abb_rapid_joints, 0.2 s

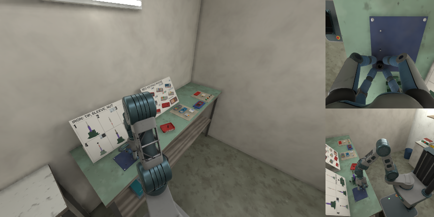R joints 27 -9 12 133 0 35 24, 475 -167 25, 0 0 -100, 74 -68 0, 31, tips 0 -25 157, 24 0 157, 0 25 157, -25 0 158. Torso joints 592. Base. Camera 0 98 733, 56 -61 -56, -74 -68 0
MoveAbsJ [27.2,-8.7,12.3,133.2,0.3,34.6,23.8], vmax, fine, tool0;
g_MoveTo 31.2;
Set_thumb [0.0,-25.3,157.2];
Set_index [24.5,0.0,157.2];
Set_middle [0.0,24.9,157.3];
Set_ring [-25.0,0.0,157.5];
Set_torso [592.0];
Set_base [0.0,0.0,0.0];

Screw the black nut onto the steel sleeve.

g_MoveTo 22.8;
Set_thumb [0.0,-21.4,157.2];
Set_index [20.6,0.0,157.3];
Set_middle [0.0,21.0,157.3];
Set_ring [-20.1,0.0,157.5];
